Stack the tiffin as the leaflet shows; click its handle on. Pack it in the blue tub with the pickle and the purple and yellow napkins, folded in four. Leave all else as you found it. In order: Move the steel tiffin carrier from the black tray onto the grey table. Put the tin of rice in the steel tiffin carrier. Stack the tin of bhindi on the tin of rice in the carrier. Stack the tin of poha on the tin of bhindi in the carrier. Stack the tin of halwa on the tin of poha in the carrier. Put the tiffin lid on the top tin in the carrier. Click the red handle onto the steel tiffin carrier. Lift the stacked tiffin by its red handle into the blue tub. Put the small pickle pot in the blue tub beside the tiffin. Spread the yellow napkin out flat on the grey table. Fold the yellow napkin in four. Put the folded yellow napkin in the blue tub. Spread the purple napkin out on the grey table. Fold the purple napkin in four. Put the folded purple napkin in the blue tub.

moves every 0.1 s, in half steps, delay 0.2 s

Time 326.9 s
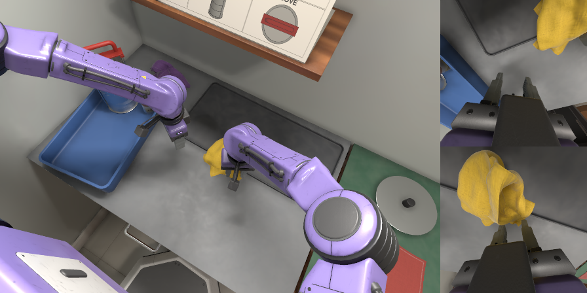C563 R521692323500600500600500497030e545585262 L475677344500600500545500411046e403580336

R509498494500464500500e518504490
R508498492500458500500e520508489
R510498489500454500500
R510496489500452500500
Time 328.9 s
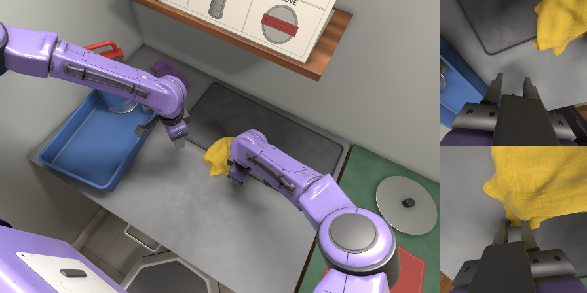C563 R524697320499600500553501585030e551593258 L475677344500600500545500411046e403580336

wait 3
R500502500
R500504500
hold
hold
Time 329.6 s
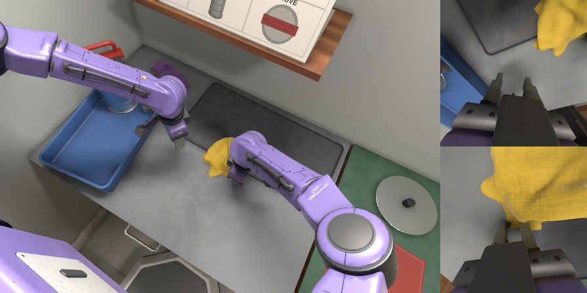C563 R524698320499600500553501585030e551593258 L475677344500600500545500411046e403580336

R500502500
R500504498500500500495
hold
R500502498500500500494
R497500497
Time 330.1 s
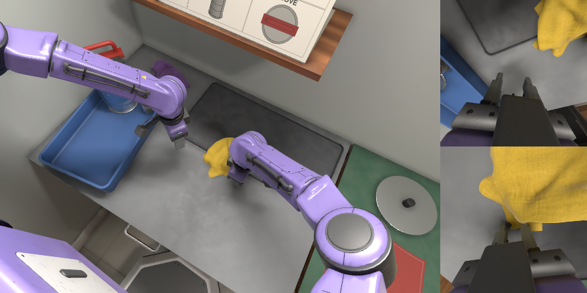C563 R524698320500600500553500585026e551594258 L475677344500600500545500411046e403580336

R497502497500500500496
hold
R497504497500500500496
R497506497
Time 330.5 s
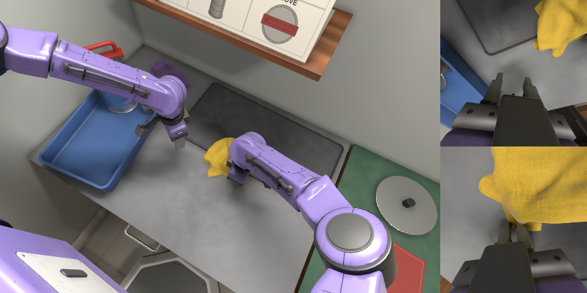C563 R524699320500600500553500585016e551594258 L475677344500600500545500411046e403580336

R497506497500500500496
R499504494
R499504494500500500497
R499504494
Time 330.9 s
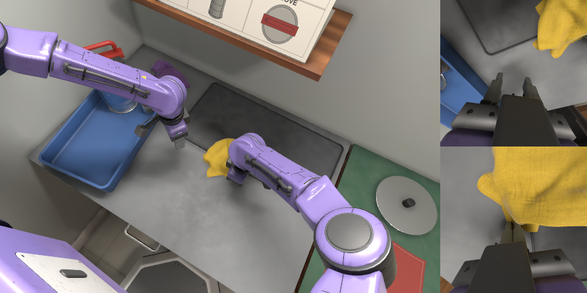C563 R524699320500600500553500584006e551594258 L475677344500600500545500411046e403579336

hold
R497504495
R497504495498500500497
hold
